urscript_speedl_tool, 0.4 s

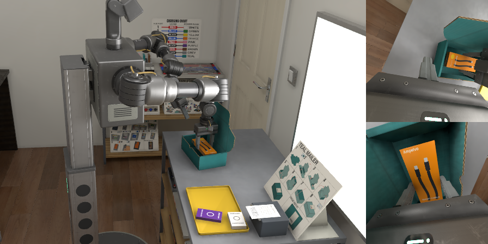R 157 955 1762, -1 100 0, -93 -1 -38, 63. L 65 876 1933, 45 89 1, 37 -17 -91, 0. Base. Camera 1821, 2 43 90, 100 -5 0

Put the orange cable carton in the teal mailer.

speedl(in_tool([0.000, -0.001, 0.080, 0.00, 0.00, 0.00]), a=5) # right
rq_move(115) # right
speedl(in_tool([0.000, 0.000, 0.000, 0.00, 0.00, 0.00]), a=5) # left
rq_move(255) # left
set_base([0.000, 0.000, 0.000])
